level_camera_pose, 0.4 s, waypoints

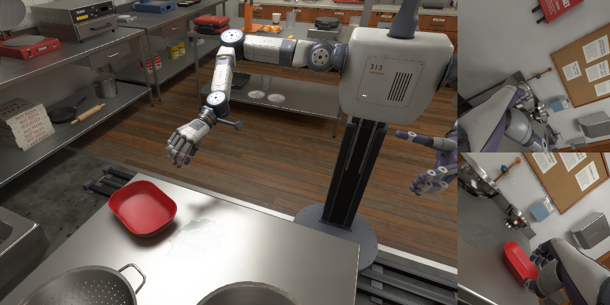R -151 546 685, -44 83 -35, -36 -51 -78, 36, tips 15 22 124, 21 73 126, 4 72 125, -12 73 121, -27 75 109. L 360 349 449, -99 -11 3, 5 -20 98, 96, tips 15 12 123, 21 -106 124, 4 -106 125, -13 -107 122, -28 -104 102. Camera 668, -1 60 80, 100 2 0
R462637421456583465464449422036t500500500i500500500m500500500r500500500l500500500 L590587362401489503505480598096t500500500i500500500m500500500r500500500l500500500

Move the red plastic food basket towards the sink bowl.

R465635424457583466464449422036m500501500
